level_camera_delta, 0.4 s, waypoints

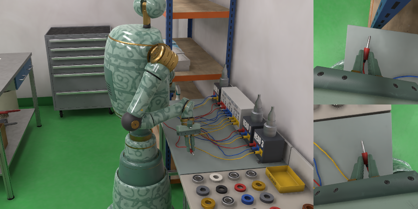R 161 857 1455, 11 93 -35, -96 1 -28, 12. L 54 859 2117, -5 93 37, 100 4 4, 12. Base. Camera 908, 0 39 92, 100 0 0

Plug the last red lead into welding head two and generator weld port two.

R610467601503472493488 L569467516501543510488 B500500500
